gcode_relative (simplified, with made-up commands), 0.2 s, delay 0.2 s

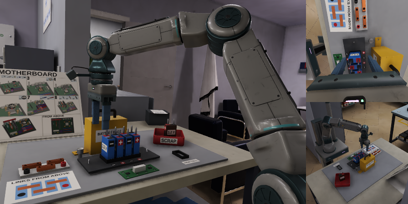R 539 187 139, 0 -1 -100, 100 9 0, 67. Base. Camera -86 383 289, 85 -52 -12, -51 -85 6

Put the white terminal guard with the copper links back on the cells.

G91 G1 X4.8 Y42.3 Z-20.5
